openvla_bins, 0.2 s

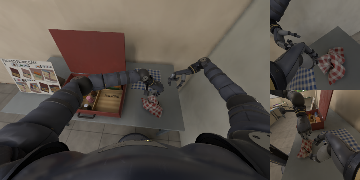R 279 -33 640, -33 91 26, -89 -39 25, 40, tips 15 20 125, 23 74 125, 7 74 125, -10 40 66, -22 39 59. L 152 34 658, 2 53 85, -100 -1 3, 0, tips 14 -37 124, 24 -48 125, 6 -49 125, -10 -43 56, -22 -42 51. Base. Head -3 58. Camera 728, 0 -53 -85

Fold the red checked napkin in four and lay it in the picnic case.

128 128 128 128 128 128 105 128 128 128 128 128 128 128 128 128 128 128 128 128 128 128 121 121 105 128 128 128 1 128 128 128 128 128 128 128 128 128 128 128 128 128 128 128 128 128 128 128 128
